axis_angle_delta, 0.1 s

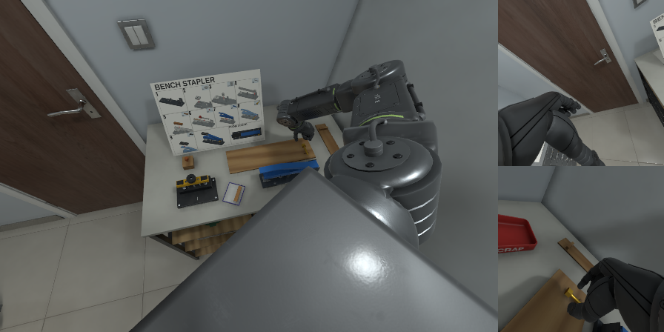R 345 -579 71, -1 0 -100, -46 -89 0, 15, tips 13 20 105, 13 58 105, 5 36 63, -8 34 55, -18 33 50. L 461 338 448, 0 0 -100, -100 0 0, 81, tips 13 10 103, 18 -89 104, 3 -90 105, -11 -90 102, -24 -88 86. Base. Camera 103 -48 721, 38 -36 -85, -68 -73 0

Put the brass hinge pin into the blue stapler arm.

right position: -1.3 -1.9 -2.0; rotation: -0.12 -0.12 -0.98 2.5; gripper: 1.5; thumb: 0.0 0.0 0.0; index: 0.0 0.0 0.0; middle: 0.0 0.0 0.0; ring: 0.0 0.0 0.0; little: 0.0 0.0 0.0
left position: 0.0 0.0 0.0; rotation: -0.45 0.89 -0.06 0.1
base: 0.0 0.0 0.0
